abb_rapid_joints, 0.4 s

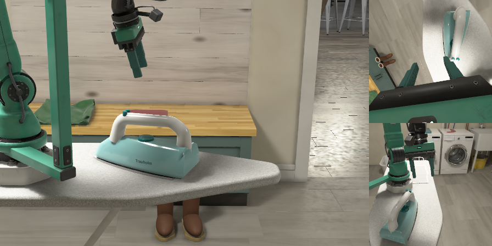R joints 20 -15 128 52 -147, 303 -112 1122, 25 -9 -96, -79 -60 -15, 64. Camera -750 -1281 1475, 69 66 -30, 69 -72 2
MoveAbsJ [20.3,-15.3,127.8,51.8,-146.5], vmax, fine, tool0;
g_MoveTo 63.9;

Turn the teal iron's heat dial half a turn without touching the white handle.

MoveAbsJ [35.3,-17.2,138.4,40.9,-162.5], vmax, fine, tool0;
